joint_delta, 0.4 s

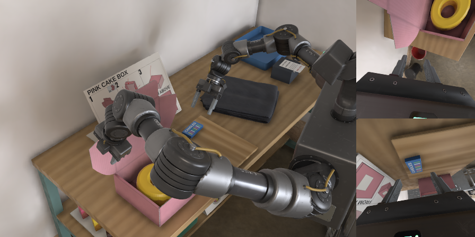R joints 92 47 -111 78 -39 36 51, 611 -276 99, 8 66 -74, -99 13 0, 76. L joints 132 40 -126 91 -59 20 -141, 635 334 335, 39 -16 -91, -88 21 -42, 44. Torso joints 714. Base. Camera 46 980 1188, 37 -67 -64, -88 -48 1

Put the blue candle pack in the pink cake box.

R451477505473529484489500 L500500500499500500501500 B500500500
